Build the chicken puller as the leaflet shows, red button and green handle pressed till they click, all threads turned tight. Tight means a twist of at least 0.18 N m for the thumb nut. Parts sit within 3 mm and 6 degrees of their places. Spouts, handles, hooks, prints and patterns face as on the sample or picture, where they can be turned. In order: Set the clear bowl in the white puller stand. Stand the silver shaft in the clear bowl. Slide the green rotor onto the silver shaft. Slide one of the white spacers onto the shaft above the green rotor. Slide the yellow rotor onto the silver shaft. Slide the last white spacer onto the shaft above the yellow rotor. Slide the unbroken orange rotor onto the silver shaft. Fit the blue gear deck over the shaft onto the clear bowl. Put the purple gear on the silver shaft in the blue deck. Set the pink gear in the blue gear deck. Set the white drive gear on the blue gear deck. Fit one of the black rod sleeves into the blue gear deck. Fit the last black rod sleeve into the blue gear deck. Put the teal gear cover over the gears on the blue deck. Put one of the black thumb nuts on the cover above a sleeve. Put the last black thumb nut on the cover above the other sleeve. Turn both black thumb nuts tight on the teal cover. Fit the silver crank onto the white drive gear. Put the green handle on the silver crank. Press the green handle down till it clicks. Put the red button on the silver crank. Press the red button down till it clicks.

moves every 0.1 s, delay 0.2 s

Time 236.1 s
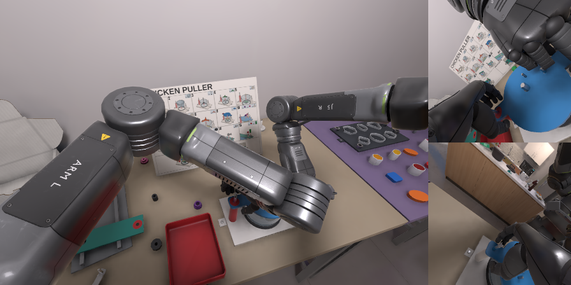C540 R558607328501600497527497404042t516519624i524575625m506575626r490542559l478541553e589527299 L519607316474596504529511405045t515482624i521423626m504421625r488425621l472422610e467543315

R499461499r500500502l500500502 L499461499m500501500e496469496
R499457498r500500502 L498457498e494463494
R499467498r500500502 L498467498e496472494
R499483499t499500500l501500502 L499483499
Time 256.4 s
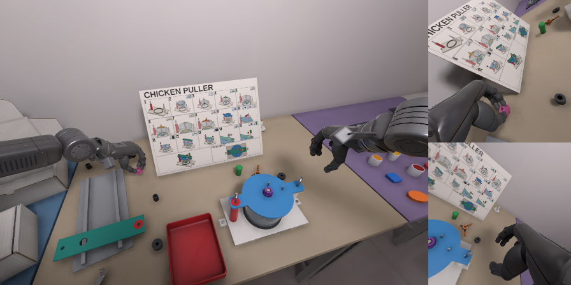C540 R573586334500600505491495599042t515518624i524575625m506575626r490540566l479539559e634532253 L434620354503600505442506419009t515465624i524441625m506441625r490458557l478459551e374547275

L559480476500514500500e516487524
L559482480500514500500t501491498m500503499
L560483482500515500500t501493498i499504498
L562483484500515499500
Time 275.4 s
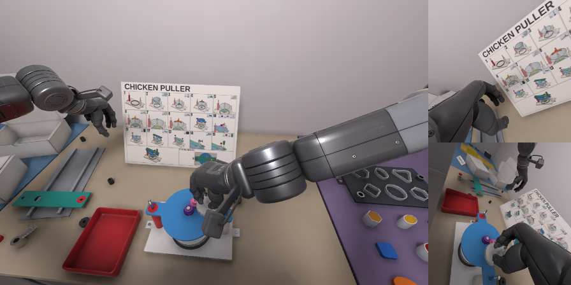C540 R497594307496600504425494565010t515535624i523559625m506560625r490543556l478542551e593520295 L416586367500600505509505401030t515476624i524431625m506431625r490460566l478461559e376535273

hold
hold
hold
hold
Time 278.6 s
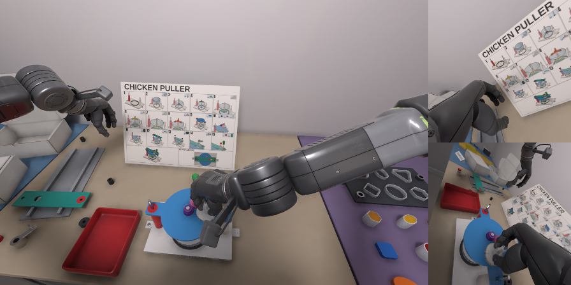C540 R497601307496600504426494567010t515534624i523559625m506560625r490543556l478542551e591526298 L416586367500600505509505401030t515476624i524431625m506431625r490460566l478461559e376535273

R501499499t500501500i500499500m500499500
Rt500499500i500501500m500501500
Rt500499500i500502500m500502500
R501499499t500498500i500503500m500503500
R501497499t500497500i500503500m500503500
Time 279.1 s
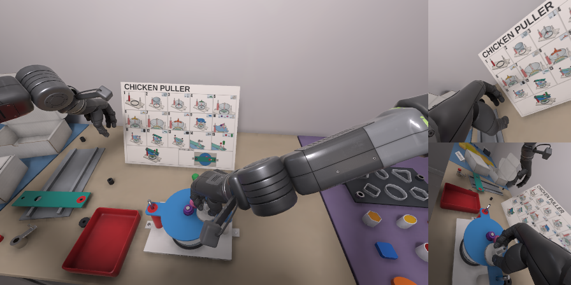C540 R497601307496600504426494567012t515533624i524560625m506561626r490543556l478542551e591526298 L416586367500600505509505401030t515476624i524431625m506431625r490460566l478461559e376535273

R501491499t500495500i500506501m500506500r500498503l501498502
R501482499t500495500i500504501m500504500r500497504l500499503e500483493
R501468501500501500500r500498506l501498506e501472487
R503458505500502500500i500501500m500501500l500500504
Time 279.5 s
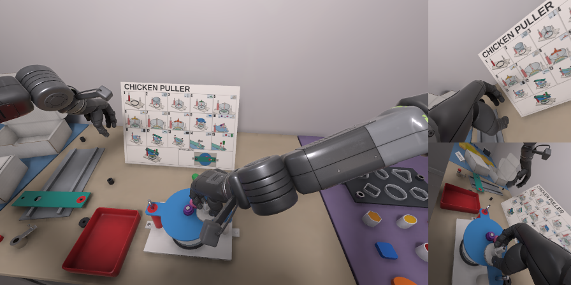C540 R497600307496600504426494567020t515530624i524564625m506565626r490542557l478541551e591525298 L416586367500600505509505401030t515476624i524431625m506431625r490460566l478461559e376535273

R509459519500506500500t500497500i500502500m500502500l500500502
R515466535500510500500r500500502l500500502
R520474548500514500500i500502500r500500502
R522481552500516500500r500500502e505497495
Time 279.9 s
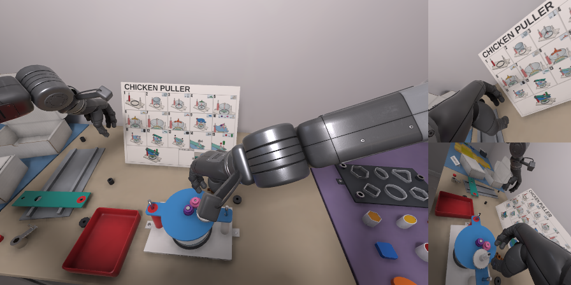C540 R498585311496600504429494570027t514526624i524567626m506568626r490540562l478540557e594514291 L416586367500600505509505401030t515476624i524431625m506431625r490460566l478461559e376535273

R523484555500518500500r500500502l501500501e500497498
R522486554500518500500e496498501
R522487555501519500500e492499504
R522487554501519500500l500499501
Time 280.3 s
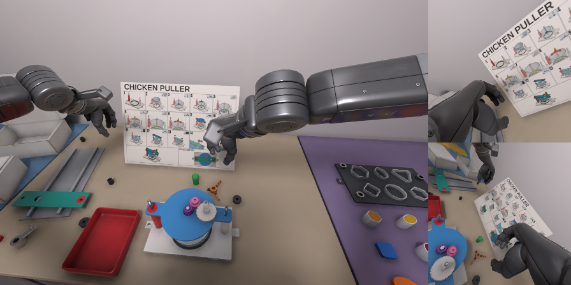C540 R506576332497600504446495584030t514524624i524569626m506569626r490540565l478540558e596512288 L416586367500600505509505401030t515476624i524431625m506431625r490460566l478461559e375535273

R523487554500519500500
R522487553500517500500
R521486551501515500500
R519485546501512499500
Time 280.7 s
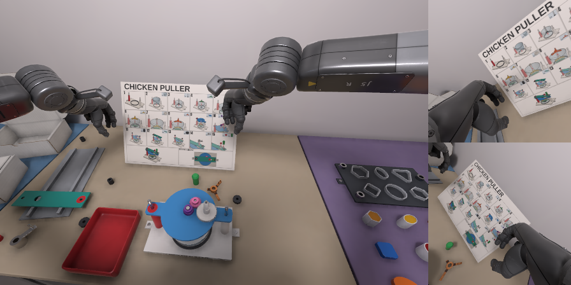C540 R516571356498600504471495596030t514524624i524569626m506569626r490540566l478539559e593513291 L416586367500600505509505401030t515476624i524431625m506431625r490460566l478461559e376535273

R514484532501508499500
R508485517501504500500
R504490506501502500500
hold
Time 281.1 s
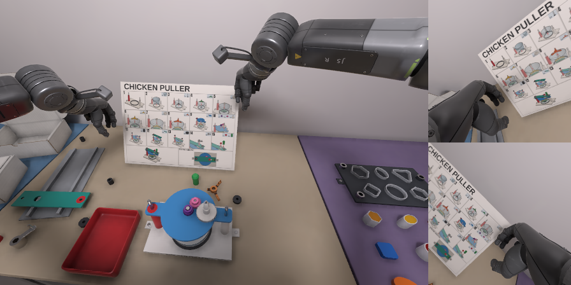C540 R523565375500600504488496599030t514524624i524569626m506569626r490540566l478539560e586515295 L416586367500600505509505401030t515476624i524431625m506431625r490460566l478461559e375535273

hold
hold
hold
hold
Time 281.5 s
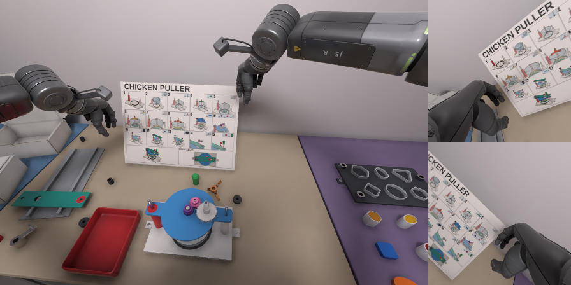C540 R524563377500600505490495599030t514524624i524569626m506569626r490540566l478539560e585514295 L416586367500600505509505401030t515476624i524431625m506431625r490460566l478461559e375535273

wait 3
R501499499 B499503500
B497509498
B495518497
B493528495
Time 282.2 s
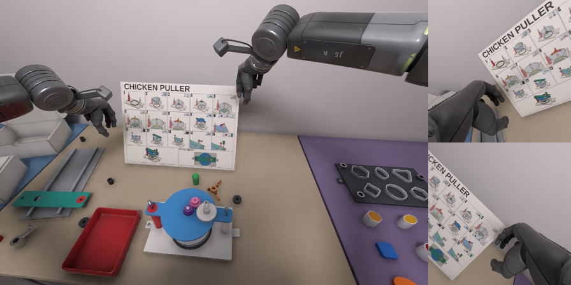C540 R524563377500600505490495599030t514524624i524569626m506569626r490540566l478539560e584514295 L416586367500600505509505401030t515476624i524431625m506431625r490460566l478461559e375535273

B490537494
B488545492
B486551491
B485555490
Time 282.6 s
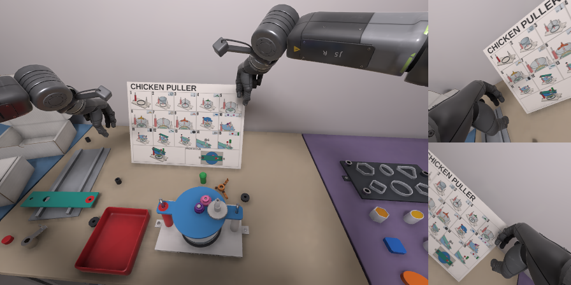C540 R523563377499600505490495599030t514524624i524569626m506569626r490540566l478539560e583514295 L415586366500600505509505401030t515476624i524431625m506431625r490460566l478461559e374535272

B484558490
B484559490
B484559490
L501499499 B485556490
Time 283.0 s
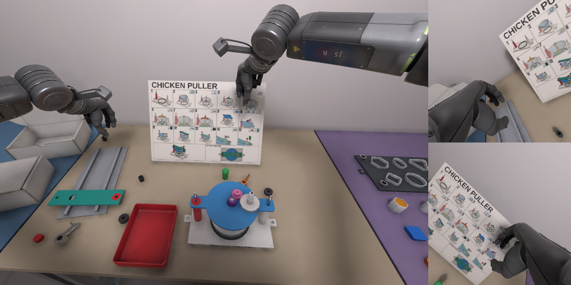C540 R523563377500600505490495599030t514524624i524569626m506569626r490540566l478539560e585514295 L416586366500600505509505401030t515476624i524431625m506431625r490460566l478461559e375535273

B486553490
B487547491
B488541493
B490533494
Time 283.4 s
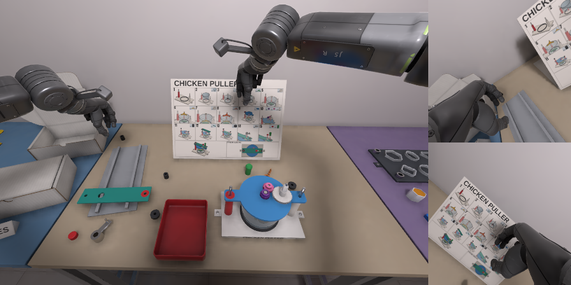C540 R524563377500600505490495599030t514524624i524569626m506569626r490540566l478539560e586515296 L416586367500600505509505401030t515476624i524431625m506431625r490460566l478461559e376535273

R502499498 B493524496
B496515497
hold
hold
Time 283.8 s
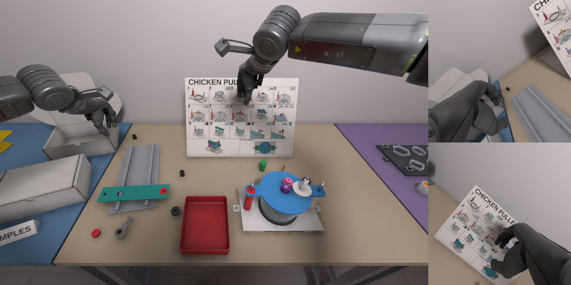C540 R524563377500600505490495599030t514524624i524569626m506569626r490540566l478539560e587515296 L417586367500600505509505401030t515476624i524431625m506431625r490460566l478461559e377534274

hold
hold
hold
hold
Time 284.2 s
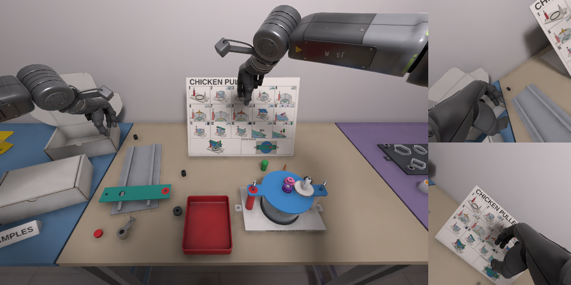C540 R524563377499600505490495599030t514524624i524569626m506569626r490540566l478539560e585515295 L416586367500600505509505401030t515476624i524431625m506431625r490460566l478461559e375534273

hold
hold
hold
R502499499 L501502503
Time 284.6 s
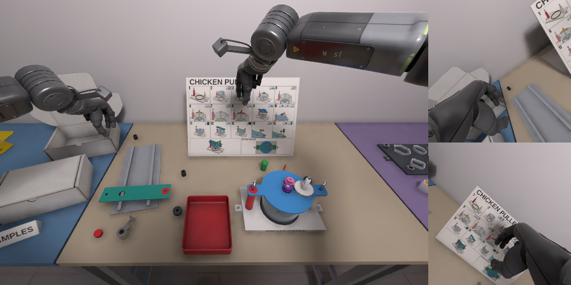C540 R523563377500600505490495599030t514524624i524569626m506569626r490540566l478539560e585514295 L416586366500600505509505401030t515476624i524431625m506431625r490460566l478461559e376535273

L499509509500499500500
L497520524500497500500
L496530538500496500500
L496535547500495500500
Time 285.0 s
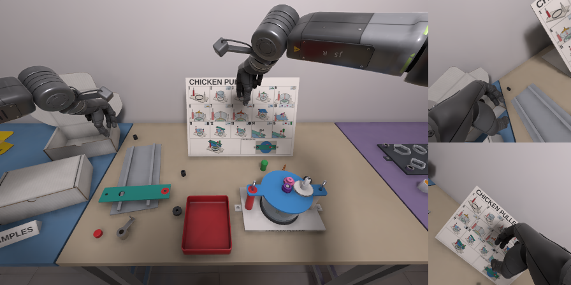C540 R523563377500600505490495599030t514524624i524569626m506569626r490540566l478539560e585514296 L415589370500600505510505401030t515476624i524431625m506431625r490460566l478461559e378535277

L496535551501493501500e532509543
L495535552501493501500e538513545
L495535551501493501500e542520543
L495535547502494501500e544528540
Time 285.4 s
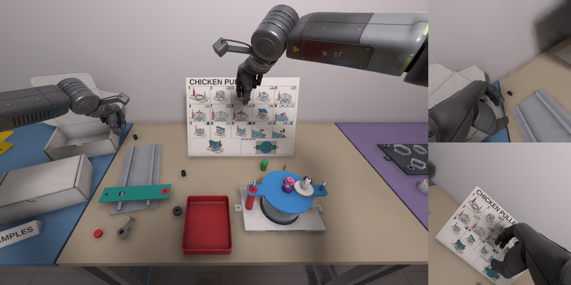C540 R523563377500600505490495599030t514524624i524569626m506569626r490540566l478539560e585514295 L413602387500600504517504402030t515476624i524431625m506431625r490460566l478461559e387537290

L496533541502495500500
L497526526
L499518511
L500508502501499501500
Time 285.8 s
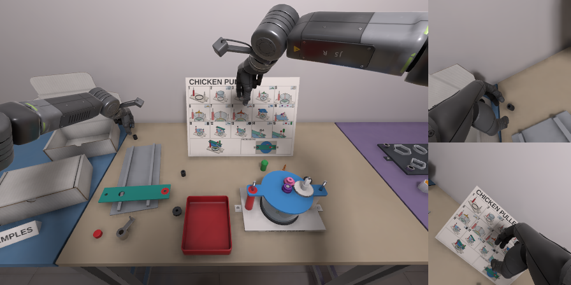C540 R523563377500600505490495599030t514524624i524569626m506569626r490540566l478539560e585514295 L410617407499600504526504403030t515476624i524431625m506431625r490460566l478461559e404548306

L501504499
hold
hold
hold
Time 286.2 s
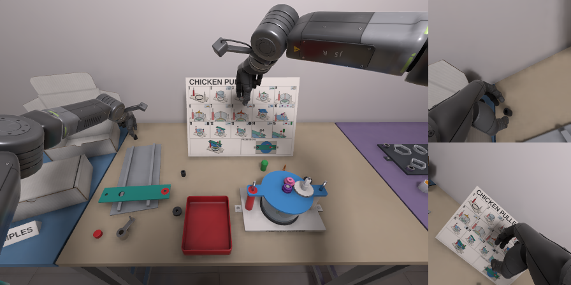C540 R523563376500600505490495599030t514524624i524569626m506569626r490540566l478539560e585514295 L410623410499600505527505404030t515475624i524431625m506431625r490460566l478461559e409553309

hold
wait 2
L501497498
hold
hold
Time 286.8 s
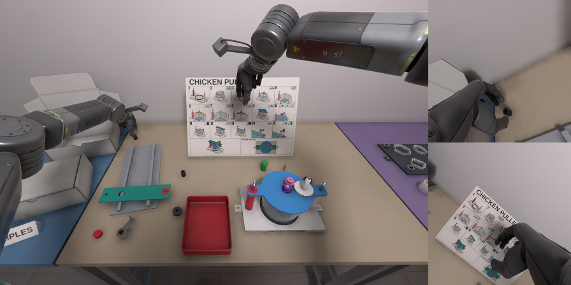C540 R523563377500600505490495599030t514524624i524569626m506569626r490540566l478539560e585514295 L410623410498600505527505404030t515475624i524431625m506431625r490460566l478461559e409553309

L501498498
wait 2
L501505498
L501512498500501500500
L501513498
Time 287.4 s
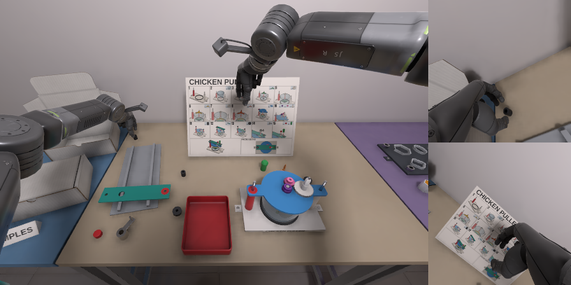C540 R523563377500600505490495599030t514524624i524569626m506569626r490540566l478539560e585514295 L410623410498600505527505404030t515475624i524431625m506431625r490460566l478461559e408553309

L500508499
L501505499
L501502499
L501500499
